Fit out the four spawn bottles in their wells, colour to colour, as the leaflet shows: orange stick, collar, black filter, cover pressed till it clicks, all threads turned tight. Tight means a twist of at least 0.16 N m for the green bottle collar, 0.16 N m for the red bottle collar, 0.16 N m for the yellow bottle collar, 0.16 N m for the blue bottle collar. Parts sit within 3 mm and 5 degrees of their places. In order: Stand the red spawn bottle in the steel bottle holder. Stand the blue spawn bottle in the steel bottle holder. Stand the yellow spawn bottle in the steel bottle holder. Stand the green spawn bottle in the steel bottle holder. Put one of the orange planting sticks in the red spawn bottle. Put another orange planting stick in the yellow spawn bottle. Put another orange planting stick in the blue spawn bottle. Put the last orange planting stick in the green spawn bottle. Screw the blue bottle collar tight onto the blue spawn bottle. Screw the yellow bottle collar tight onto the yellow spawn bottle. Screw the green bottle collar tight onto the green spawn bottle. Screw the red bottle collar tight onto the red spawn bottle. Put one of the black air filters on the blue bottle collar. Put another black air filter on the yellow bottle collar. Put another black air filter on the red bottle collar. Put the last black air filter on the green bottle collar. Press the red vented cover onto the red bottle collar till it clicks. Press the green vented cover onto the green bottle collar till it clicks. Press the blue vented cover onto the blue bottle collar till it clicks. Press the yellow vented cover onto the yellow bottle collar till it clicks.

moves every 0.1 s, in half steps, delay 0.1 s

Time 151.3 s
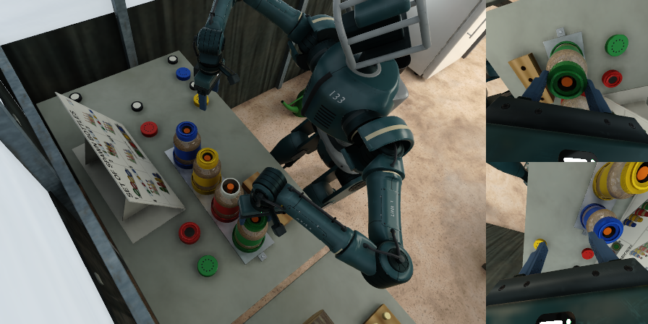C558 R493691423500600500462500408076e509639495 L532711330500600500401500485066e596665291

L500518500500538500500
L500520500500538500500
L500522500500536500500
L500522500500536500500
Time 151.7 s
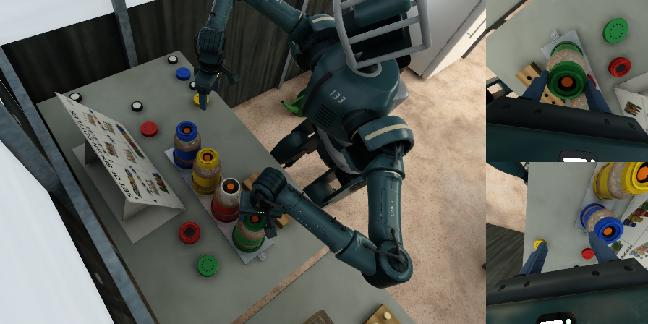C558 R493692423500600500462500408076e508639495 L532711330500600500401500512066e596666291

L500522500500538500500
L500522500500538500500
L500522500500538500500
L500524500500538500500
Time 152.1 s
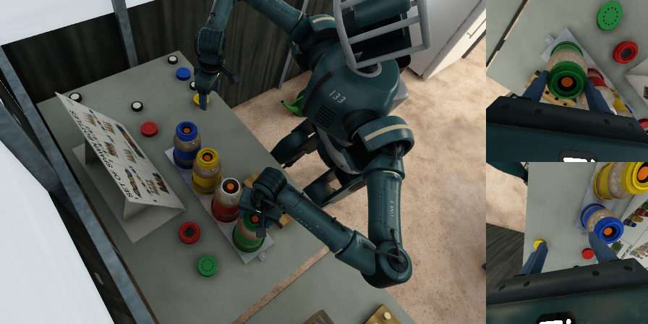C558 R493692423500600500462500408076e508639495 L532711330500600500406500535066e595666291

L500522500502538500500
L500522500502536500500
L500522502502536500500
L500524500502538500500
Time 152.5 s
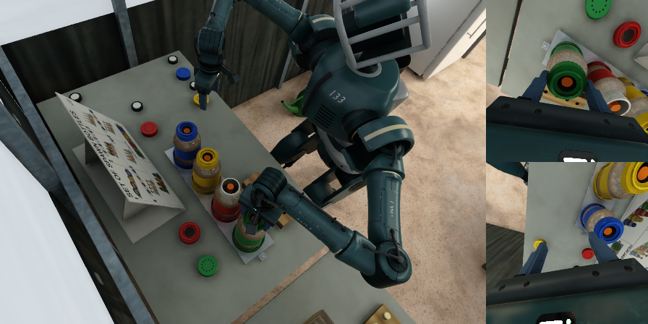C558 R493692423500600500462500408076e509639495 L532711330499600500421500562066e596667291

L500524500502538500500
L500522500500538498500
L500522500500538498500
L500524502502532500500
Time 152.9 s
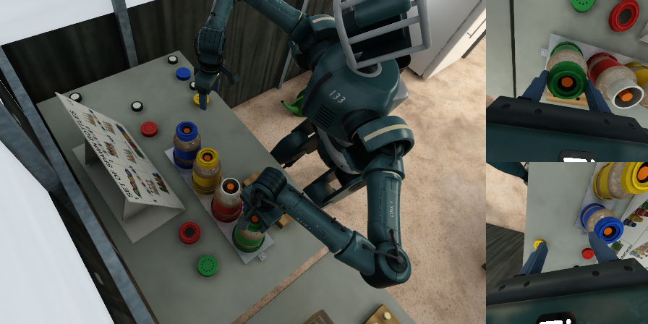C558 R493692423500600500462500408076e509639495 L532711330499600499438500578066e595667291

L500524502501524498500
L498502499500498500500
hold
hold
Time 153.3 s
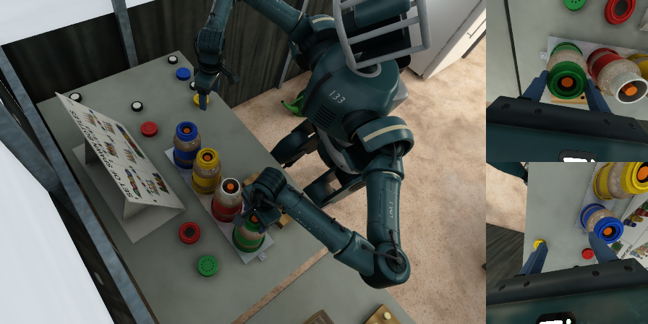C558 R493692423500600500462500408076e509639495 L532711330499600500444500583066e595667291

hold
hold
L500502498501498498510
L500498498
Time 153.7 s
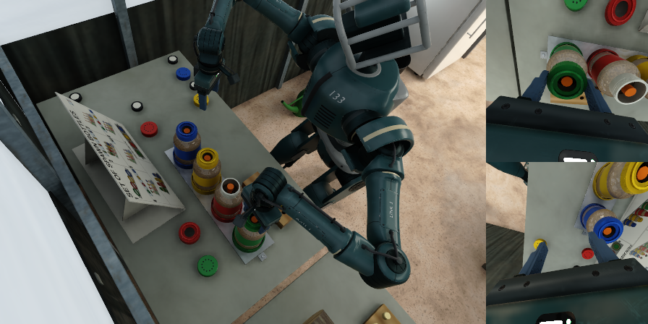C558 R493691423500600500462500408076e509639495 L532711330500600500444500583067e595667292

L500476500
L500450500
L494440499500490500500
L484444500500476500510
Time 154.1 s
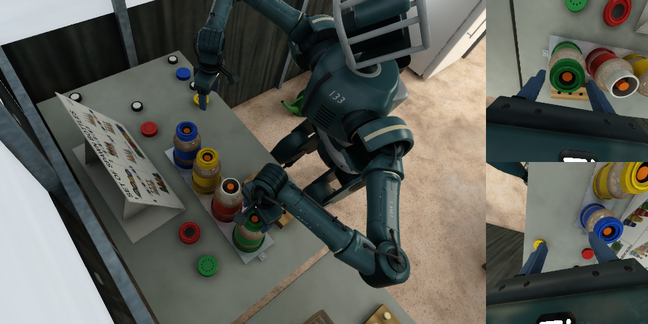C558 R493691423500600500462500408076e509639495 L531703330500600500441500581076e594665292

L463460501500452500500
L447478500500428500500
L434498501500412500500e449486518
L431512502500404498500e447490521
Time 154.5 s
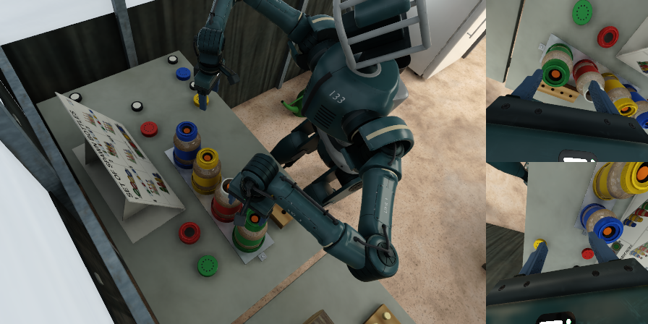C558 R493692423500600500462500408076e509639495 L521697330500600501410500543086e584662295

L429526503500402500500e448498523
L431540502498402500500
L430556500498402500500
L432568500500404500500
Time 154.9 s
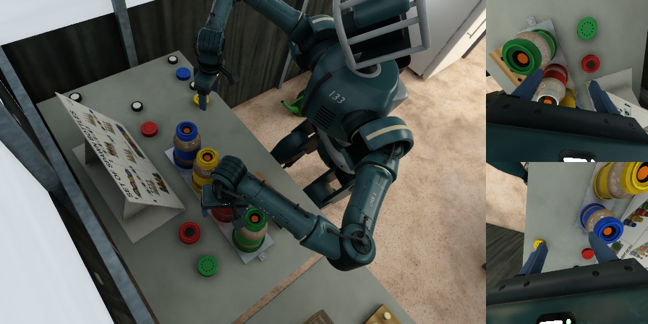C558 R493692423500600500462500408076e509639495 L507704330501600500402501479086e575662299

L436578501500410500500
L441584502498416500500
L445590503499422502500e463532527
L449588502500430502500e468530528
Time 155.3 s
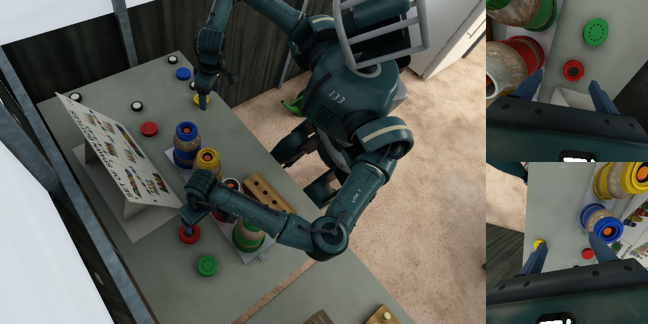C558 R493692423500600500462500408076e509639495 L494721330501600500436501423086e565668305

L459576500500444502500
L471558501500462500500
L486534501500480500500
hold
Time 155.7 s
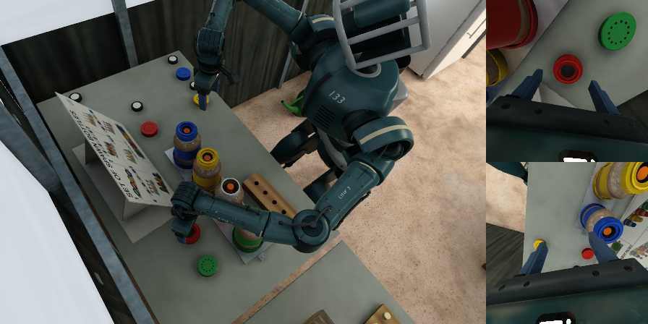C558 R493692423500600500462500408076e509639495 L486736330501600500469501405086e558675312

hold
hold
L501514498
L501530496500500502500
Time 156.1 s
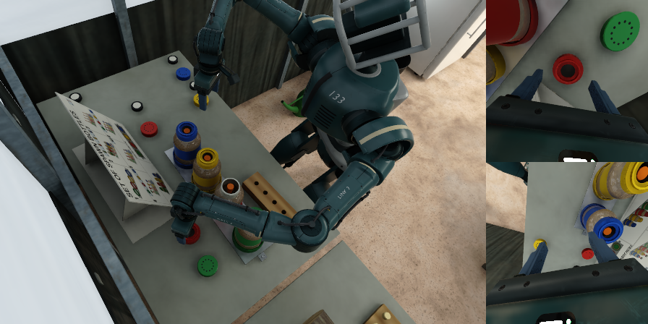C558 R493692423500600500462500408076e509639495 L486736330500600500469500405086e558675312

L501544496
L500548498
L500542502
L500532502
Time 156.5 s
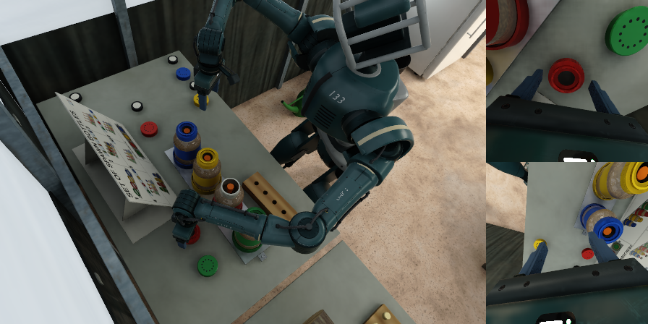C558 R493692423500600500462500408076e509639495 L486747330500600500469500405086e558681312

L500516500
hold
L500500500
L500500500500500500464
hold
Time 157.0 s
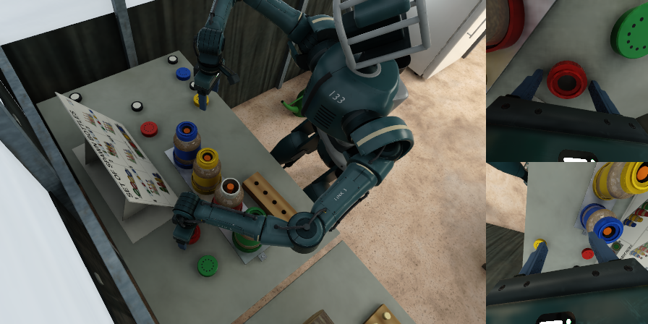C558 R493692423500600500462500408076e509639495 L486749330500600500469500405086e558682313

hold
hold
hold
hold
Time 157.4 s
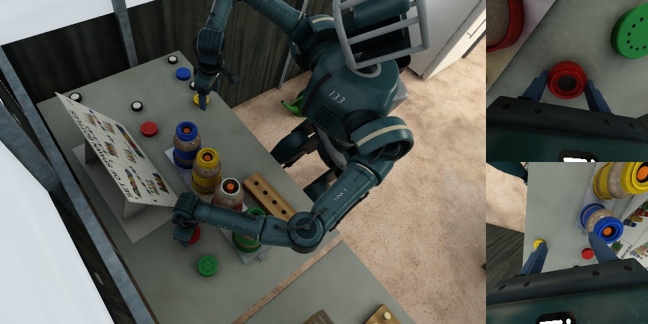C558 R493692423500600500462500408076e509639495 L486749330500600500469500405066e558682313

hold
hold
L502472500498498500500
L506442499498492500500
L520418499500470500500e517460477
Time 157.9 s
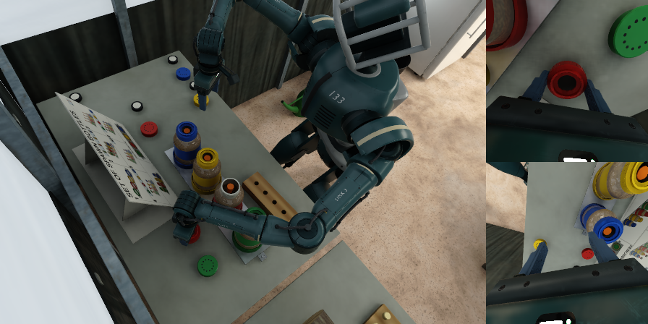C558 R493692422500600500462500408076e509639495 L486745330499600500470499404065e558681312

L535406500502446500500e529456468
L548404501502426500500e537456465
L552406504500414498500e540458468
L554410512500404498500
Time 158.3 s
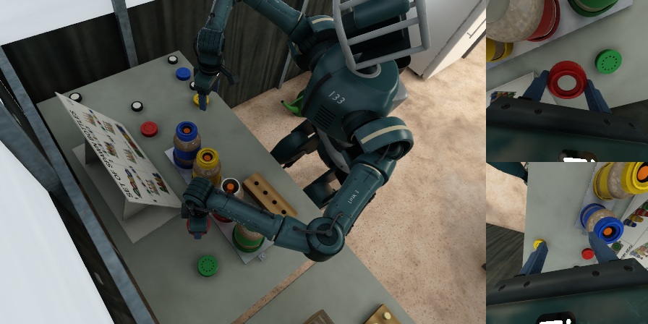C558 R493692423500600500462500408076e509639495 L496722330499600500523500403065e566669304

L554416518501398498500
L551426523501398498500
L546434528502396500500e522470489
L541448535500396500500
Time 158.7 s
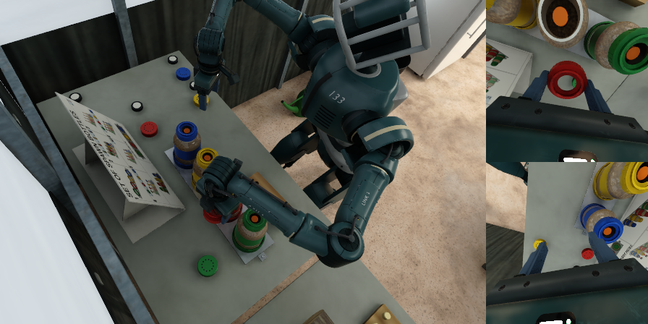C558 R493692422500600500462500408076e509639495 L505707334499600500578500438065e571665301

L538460540500396498500
L534472547501396498500
L529482551502398500500
L521492546500414500500e493484506
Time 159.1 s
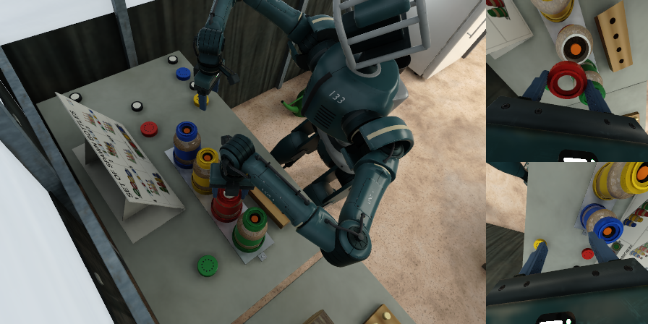C558 R493692423500600500462500408076e509639495 L514699345500600500598500520065e572660301

L513500538500432500500
L507502523502462500500
hold
L500500500500498500500
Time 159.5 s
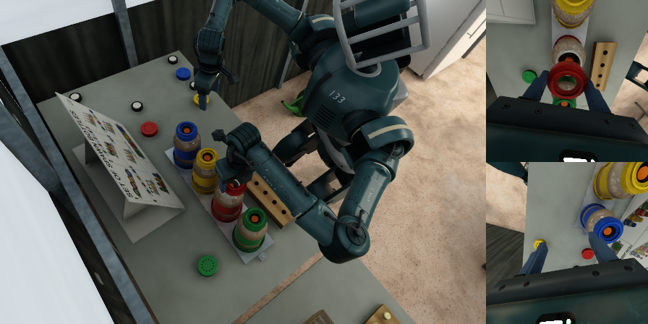C558 R493692423500600500462500408076e508639495 L516699351500600500587500549065e571658302

hold
hold
L493510512
L487522524
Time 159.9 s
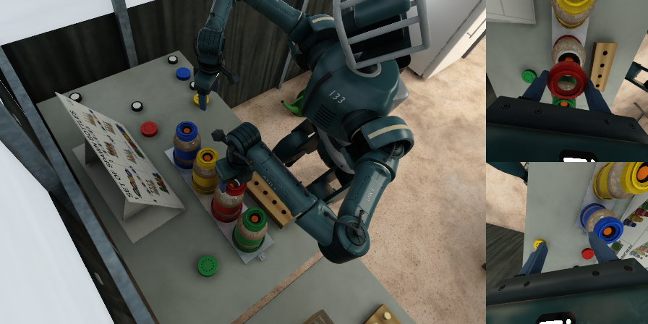C558 R493692422500600500462500408076e508639495 L515699351500600500587500550065e570658302

L490536519
L496544507
L500542500
L500534500
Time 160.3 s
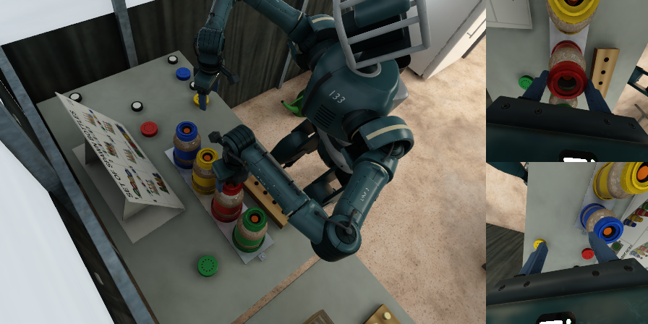C558 R493692422500600500462500408076e509639495 L514708354500600500587500550065e568662303

L500520500
hold
hold
L500510500500534500500
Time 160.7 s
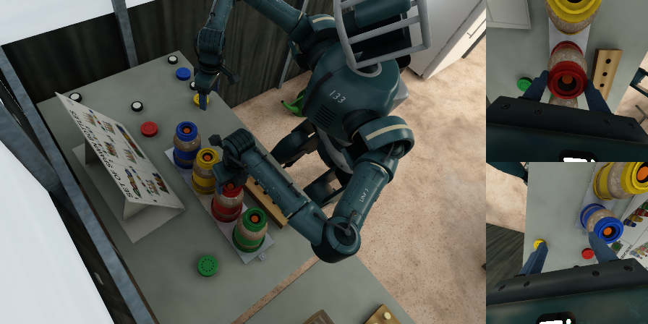C558 R493692423500600500462500408076e508638495 L514709354499600500587501550065e568663303

L500510500500572500500
L500510500500596498500e500500500
L500510500500610498500
L500510500500616500500
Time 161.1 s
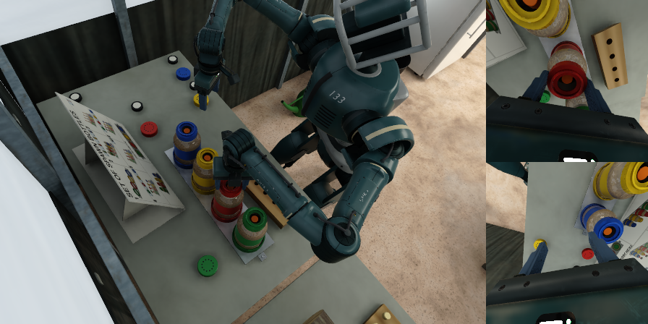C558 R493692423500600500462500408076e508639495 L514709354499600500600501497065e568663303

L500510500500616500500
L500510500500616498500
L500510500500616498500e498506500
L500510500500618500500e500502500
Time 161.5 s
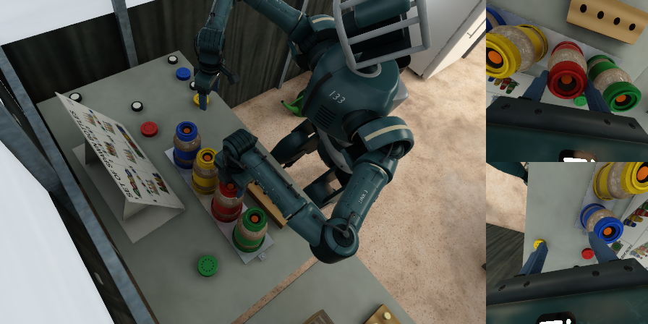C558 R493691423500600500462500408076e508638495 L514710354500600500554500416065e568664303

L500510500500618500500e500504500
L500510500500618500500e500506500
L500510500500616500500e500504500
L500510500498616500500
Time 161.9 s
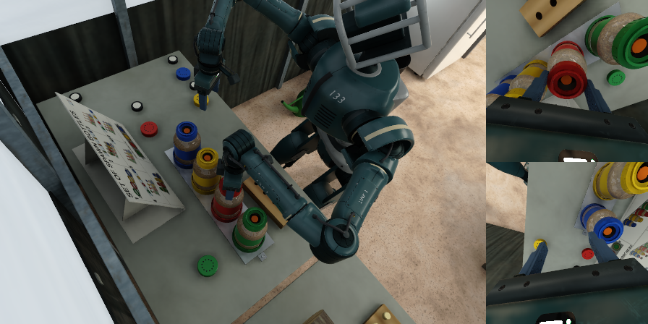C558 R493692423500600500462500408076e508639495 L514710354500600501481500402065e568665303

L500510500498616500500
L500510500498618500500
L500510500498618500500
L500510500498616500500e500502500
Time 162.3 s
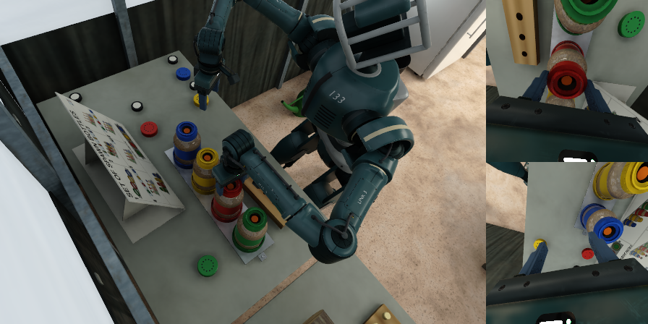C558 R493692423500600500462500408076e509639495 L514710354500600500413500451065e568666303

L500510500500616500500e503500497
L500510500500616500500
L500510500500616502500
L500510500500618502500
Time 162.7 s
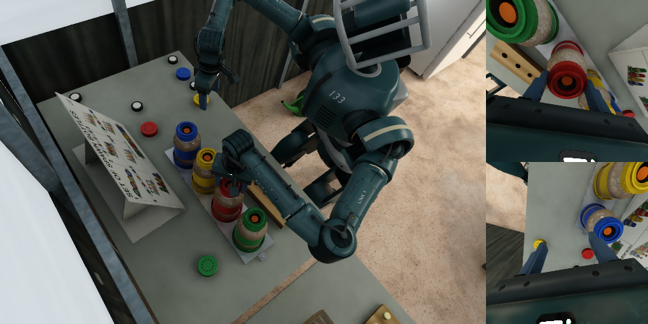C558 R493691423500600500462500408076e509639495 L514710354500600500410500544065e568666303

L500510500500618502500
L500510500500616500500e503504497
L500510500500616500500e503502497
L500510500502618500500e502502500
